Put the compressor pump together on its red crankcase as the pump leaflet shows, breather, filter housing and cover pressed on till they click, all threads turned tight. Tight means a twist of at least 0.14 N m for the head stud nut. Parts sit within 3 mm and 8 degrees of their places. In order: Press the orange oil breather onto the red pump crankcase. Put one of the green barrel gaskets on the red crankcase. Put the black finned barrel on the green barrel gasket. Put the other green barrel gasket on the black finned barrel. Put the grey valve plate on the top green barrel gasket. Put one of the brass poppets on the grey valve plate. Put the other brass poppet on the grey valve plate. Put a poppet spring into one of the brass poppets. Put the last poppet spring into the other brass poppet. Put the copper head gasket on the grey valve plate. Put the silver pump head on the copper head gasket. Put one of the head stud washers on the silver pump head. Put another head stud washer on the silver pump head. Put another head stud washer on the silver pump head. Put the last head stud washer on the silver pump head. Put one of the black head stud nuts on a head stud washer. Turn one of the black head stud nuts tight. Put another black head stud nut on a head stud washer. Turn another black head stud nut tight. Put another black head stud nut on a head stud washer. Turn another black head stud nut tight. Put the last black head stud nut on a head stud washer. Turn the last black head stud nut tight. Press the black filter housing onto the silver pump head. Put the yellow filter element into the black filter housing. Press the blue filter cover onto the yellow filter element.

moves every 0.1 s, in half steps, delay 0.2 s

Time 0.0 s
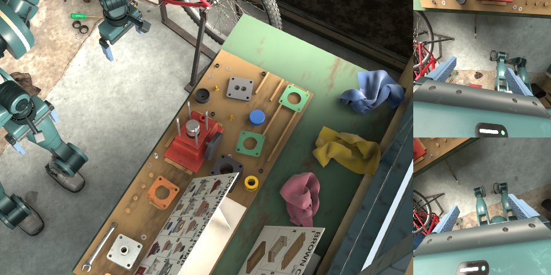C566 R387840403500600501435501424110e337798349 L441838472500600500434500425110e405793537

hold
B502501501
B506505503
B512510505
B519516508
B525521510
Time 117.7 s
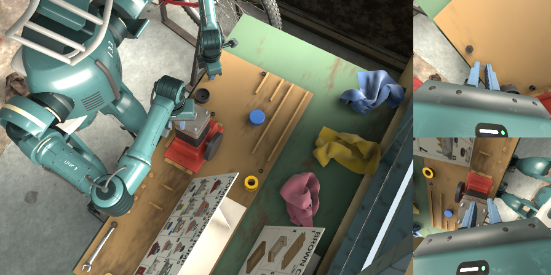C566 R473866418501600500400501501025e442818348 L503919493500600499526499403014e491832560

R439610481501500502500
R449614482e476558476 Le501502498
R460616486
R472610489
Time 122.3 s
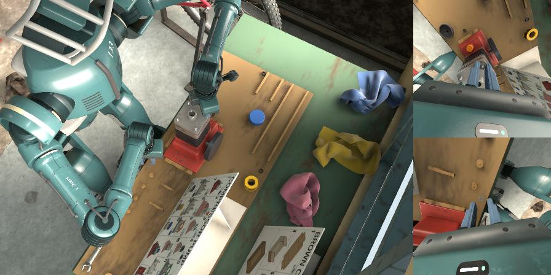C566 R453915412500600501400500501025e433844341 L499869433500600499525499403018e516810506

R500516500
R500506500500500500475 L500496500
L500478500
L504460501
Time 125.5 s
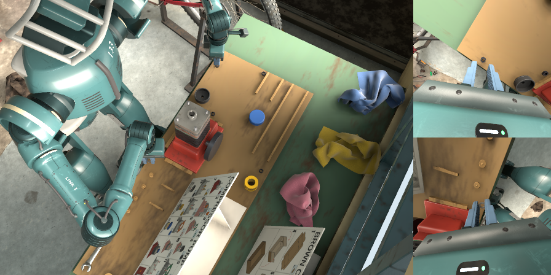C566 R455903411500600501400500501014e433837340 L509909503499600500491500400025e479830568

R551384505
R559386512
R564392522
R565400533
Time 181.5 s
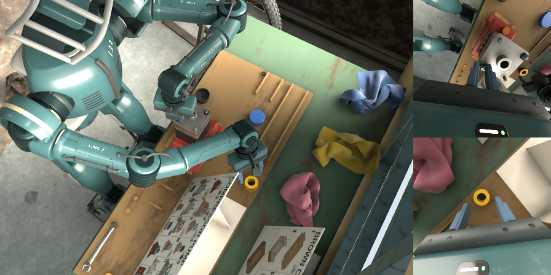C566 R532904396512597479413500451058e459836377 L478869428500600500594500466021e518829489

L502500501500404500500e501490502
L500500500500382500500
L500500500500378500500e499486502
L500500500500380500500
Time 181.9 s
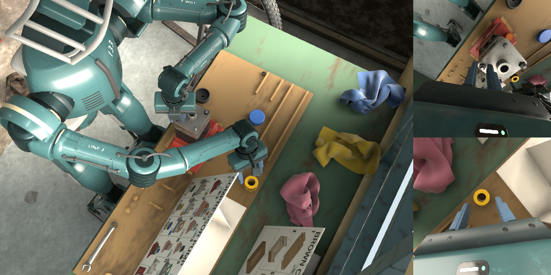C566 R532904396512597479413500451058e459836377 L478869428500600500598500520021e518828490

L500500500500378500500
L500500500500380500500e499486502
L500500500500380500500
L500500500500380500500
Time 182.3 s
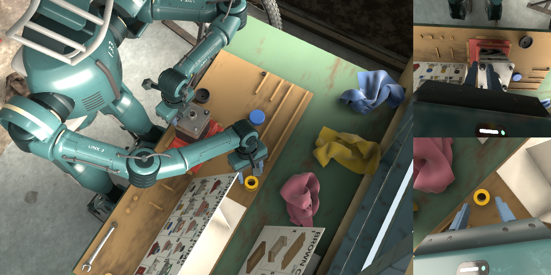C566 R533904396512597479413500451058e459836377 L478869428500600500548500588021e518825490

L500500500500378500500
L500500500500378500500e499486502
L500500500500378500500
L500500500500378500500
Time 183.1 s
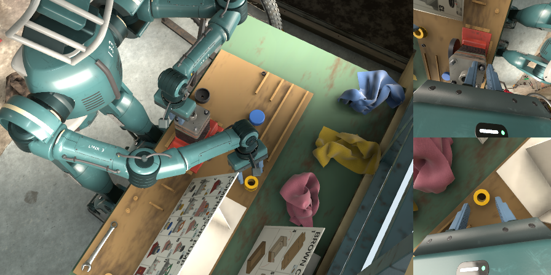C566 R532904396512597479413500451058e459836377 L478869428500600500406500533021e518819491

L502502501500378500500
L500500500500378500500e498482501
L500500500500378500500
L500500500500378500500
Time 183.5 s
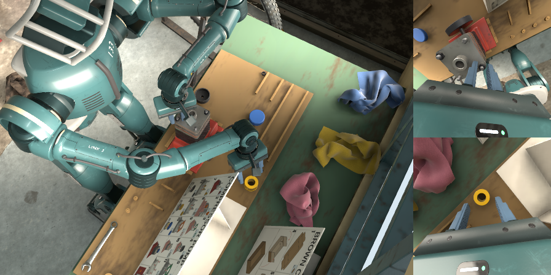C566 R533904396512597479413500451058e459836377 L478869428500600500413500450021e518817491

L500500500499380502500e497484503
L500498500500378500500
L500500500500388500479
L500500500500432500500
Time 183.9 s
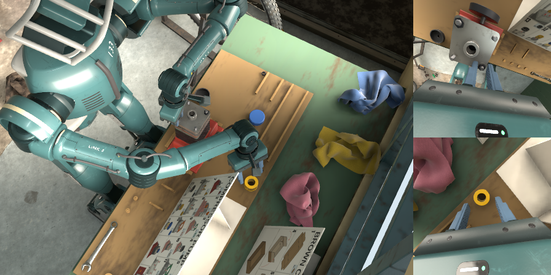C566 R533904396512597479413500451058e459836377 L478869428500600500482500402021e517813492

L500500500500478500500
hold
hold
hold
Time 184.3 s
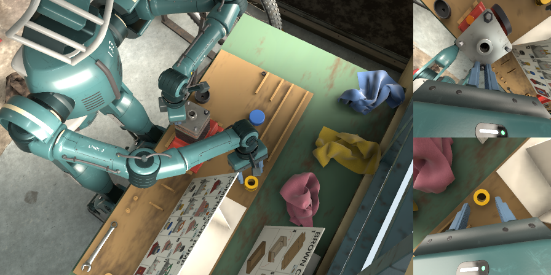C566 R533904396512597479413500451058e459836377 L478869428500600500512500401012e517812492

hold
L500500500500550500500
L500500500500598500500e502510501
L500500500500620500500
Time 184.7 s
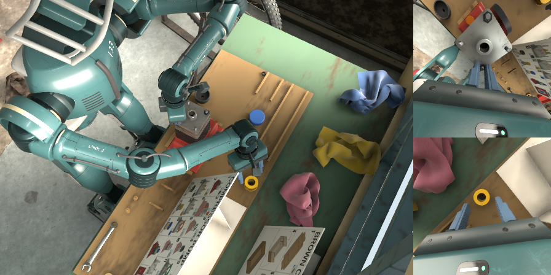C566 R533904396512597479413500451058e459836377 L478869428500600500500500400012e517813492

L500500500500618500500
L500500500499622502500
L500500500499622502500e502512501
L500500500500622500500
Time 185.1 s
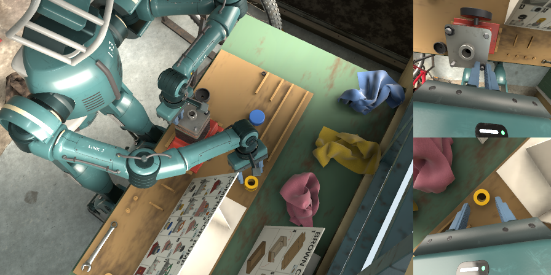C566 R533904396512597479413500451058e459836377 L478869428500600500424500435012e518817492

L500500500500620500500
L500500500500620500500
L500498500500620500500
L500498500500622500500
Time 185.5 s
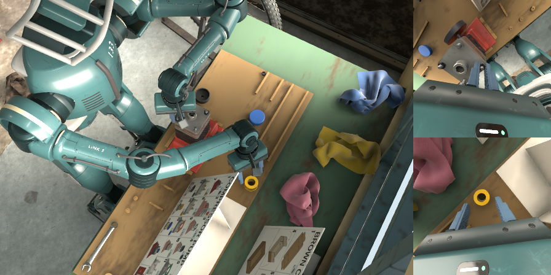C566 R533904396512597479413500451058e459836377 L478869428500600500401500516012e518819491

L498498499500622500500e501506498
L498498499500622500500
L498498499500620500500
L498498499500620500500
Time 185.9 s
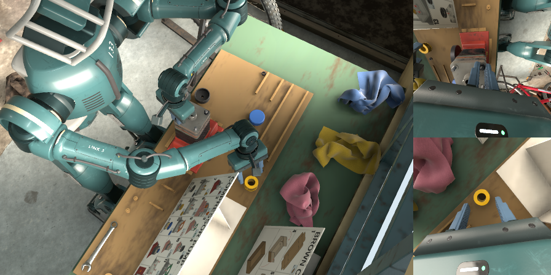C566 R533904396512597479413500451058e459836377 L478869428500600500448500586012e518822491

L498498499500622500500
L498498499500622500500
L498498499500622500500e501508498
L498498499499620502500
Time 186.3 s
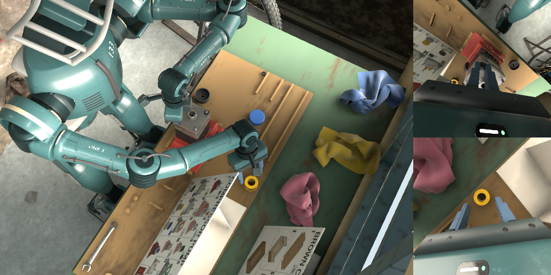C566 R533904396512597479413500451058e459836377 L478869428500600500532500595012e518825490

L498498499500622500500
L498498499500620500500
L498498499500622500500
L498498499500622500500
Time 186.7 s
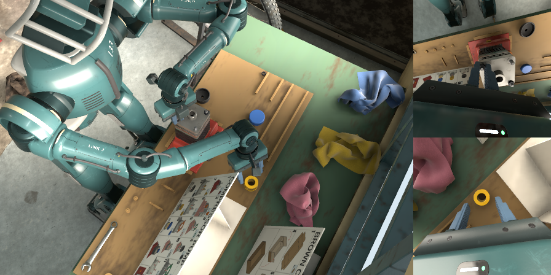C566 R533904396512597479413500451058e459836377 L478869428500600500593500537012e518827490

L498498499500612500510
L498498499500570500509
L500500500502514501500e502494501
L502500501502452501500
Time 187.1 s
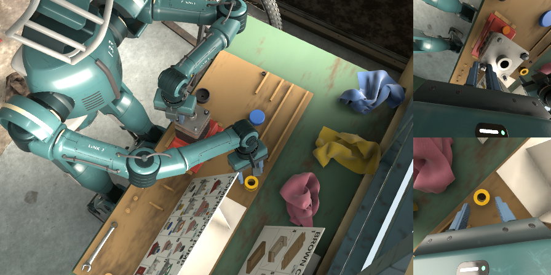C566 R532904396512597479413500451058e459836377 L478869428500600500594500466021e518829489

L502500501500404500500
L500500500500382500500
L500500500500380500500e501488504
L500500500500380500500
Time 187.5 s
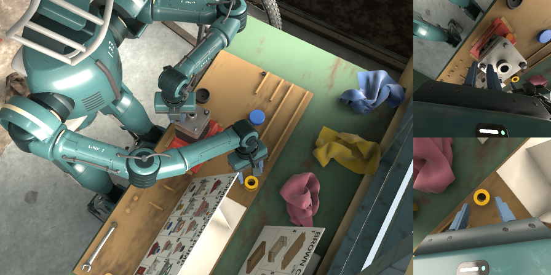C566 R533904396512597479413500451058e459836377 L478869428500600500598500520021e518828490

L500500500500378500500
L500500500500378500500
L500500500500378500500e499486502
L500500500500378500500
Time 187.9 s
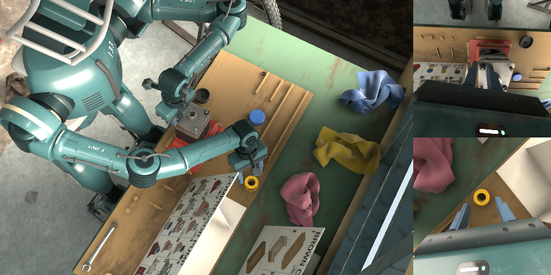C566 R533904396512597479413500451058e459836377 L478869428500600500548500587021e518826490

L500500500500380500500
L500500500502380501500e499484502
L500500500502378501500
L500498500500378500500
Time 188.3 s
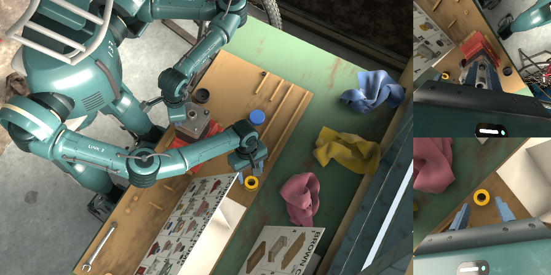C566 R533904396512597479413500451058e459836377 L478869428500600500465500594021e518823491

L500500500500380500500
L502500501500378500500
L500500500500378500500e498480501
L500500500500378500500
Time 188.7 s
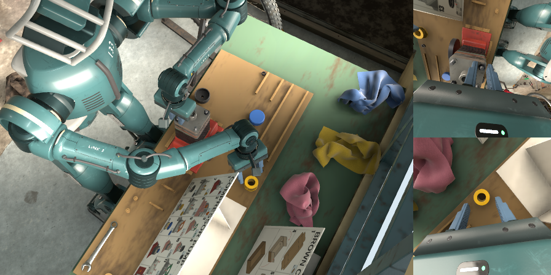C566 R533904396512597479413500451058e459836377 L478869428500600500406500534021e518821491

L500500500500380500500
L500500500500380500500
L500500500500378500500
L500500500500378500500e497480503
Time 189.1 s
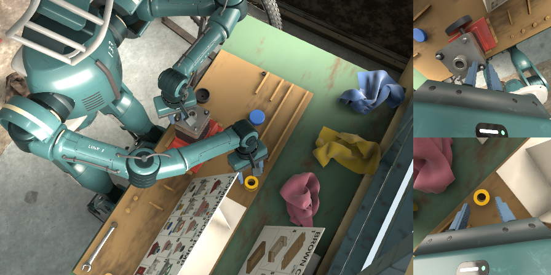C566 R533904396512597479413500451058e459836377 L478869428500600500413500450021e518817491

L500500500500378500500
L500498500500380500500
L500500500500388500479
L500500500500430500500
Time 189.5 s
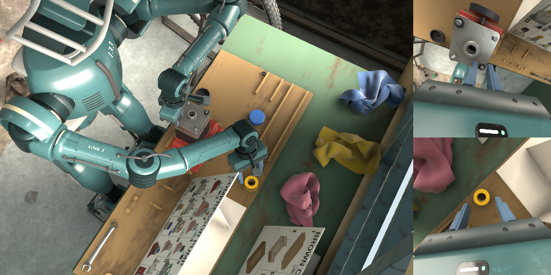C566 R532904396512597479413500451058e459836377 L478869428500600500482500402021e517813492

L500500500500478500500
hold
hold
hold
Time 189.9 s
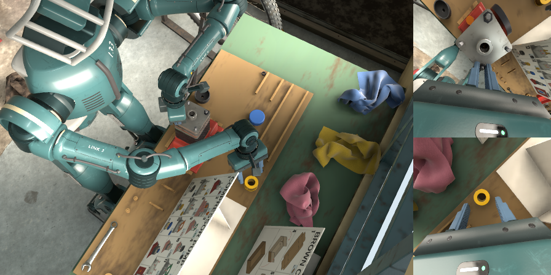C566 R533904396512597479413500451058e459836377 L478869428500600500512500401012e517813492

hold
hold
L500500500500508500500
L500500500500546500500e501500502
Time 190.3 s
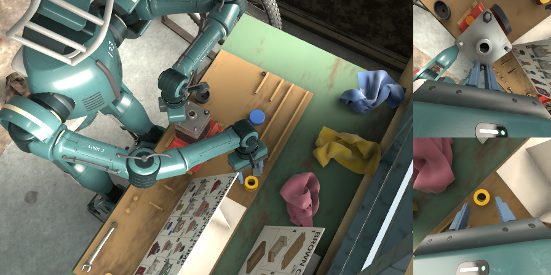C566 R533904396512597479413500451058e459836377 L478869428500600500511500401012e517813492

L500500500499588502500
L500500500499610502500
L500500500500614500500
L500500500500616500500
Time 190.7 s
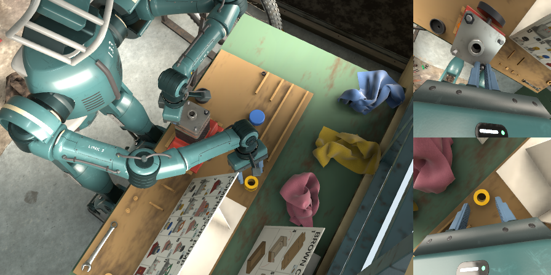C566 R533904396512597479413500451058e459836377 L478869428500600500461500408012e517814492

L500500500500616500500e502514499
L500500500500616500500
L500498500500616500500
L500498500500616500500
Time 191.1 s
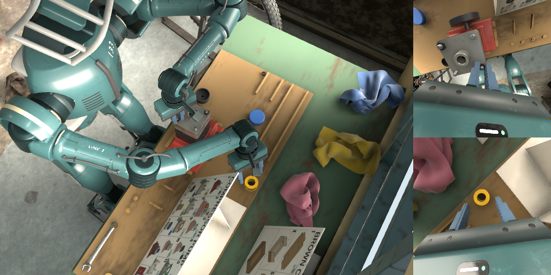C566 R533904396512597479413500451058e459836377 L478869428500600500406500466012e518818491

L500498500500616500500e501508498
L500498500500616500500
L500498500500614500500
L500498500500616500500
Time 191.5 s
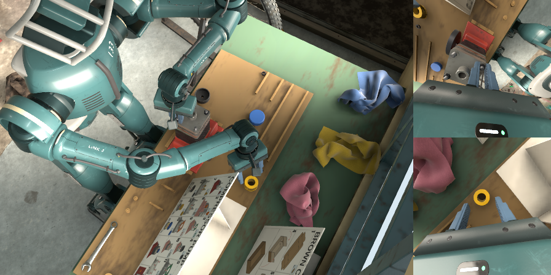C566 R533904396512597479413500451058e459836377 L478869428500600500411500546012e518820491

L500498500500616500500
L500498500500616500500e501510498
L500498500500616500500
L500498500500618500500
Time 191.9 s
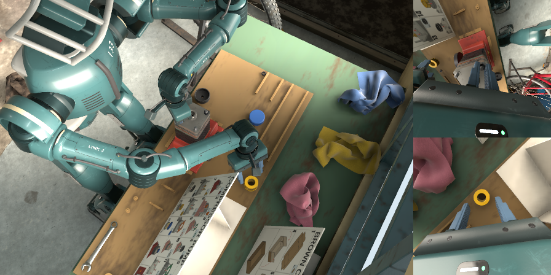C566 R533904396512597479413500451058e459836377 L478869428500600500474500596012e518824491

L498498499500618500500
L498498499500616500500
L498498499500616500500e500502500
Re502498501 L500498500500618500500
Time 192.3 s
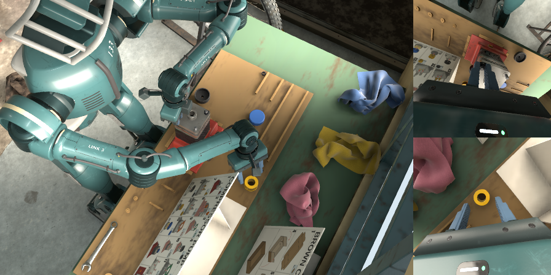C566 R533904396512597479413500451058e459836377 L478869428500600500553500585012e518826490

L500498500500618500500
L500498500500620500500
L498498499500612500500
L498498499500572500500
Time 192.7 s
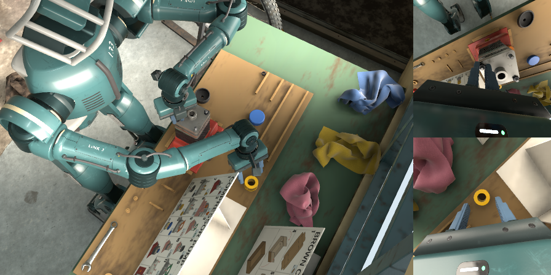C566 R532904396512597479413500451058e459836377 L478869428500600500598500519014e518827490

L498498499500530500500
hold
hold
L500498500499500502512
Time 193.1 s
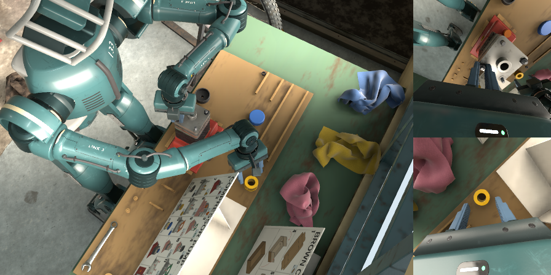C566 R533904396512597479413500451058e459836377 L478869428501600500599499486013e518828490

L502496501499498502500
L502486501500484500500
L501474502500472500500
L503458503500476500500
L510444509e500454515
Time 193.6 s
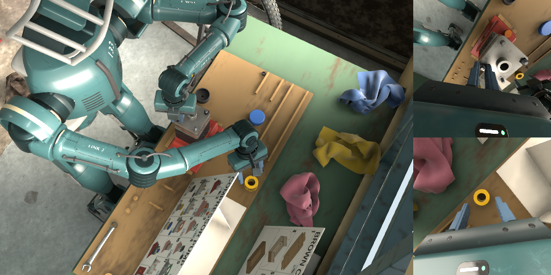C566 R533904396512597479413500451058e459836377 L478869428500600500600500492014e518828490

L527462529e501458544
L551478553500496500500e500476575
L573494577500484500500e498502608
R498498501 L585510591500468500500e490518629
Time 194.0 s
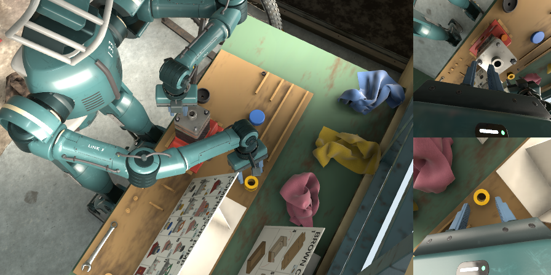C566 R532904396512597479413500451058e459836377 L482860432500600500600500500025e519820499

R488484507 L592524595502452501500e479522630
R476466511 L594534596502438501500e468524624
R456440520 L593542593502428499500e462524612
R437418527501498502500 L591550591502424499500e457524600
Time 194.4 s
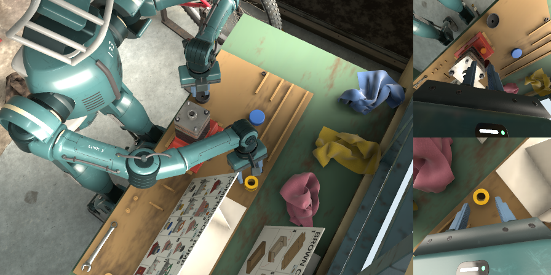C566 R531902397512597479413500451058e458833374 L500863450499600500596501526025e515824525

R420404522503492505500 L590556588501426498500e455520585
R409402510504486507500 L589562586501434498500
R401404497508482509500 L587566583501446498500
R396410485509480511500 L584572580502462499500
